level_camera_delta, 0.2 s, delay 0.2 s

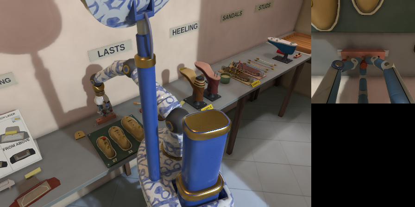R -377 859 1079, 0 100 0, -100 0 -10, 11, tips 0 -12 146, 12 7 146, -12 7 146. Base. Camera 922, -3 59 80, 100 5 0

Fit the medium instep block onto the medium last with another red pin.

R509455487500500500505t500522486i472483477m528484478 B500500500
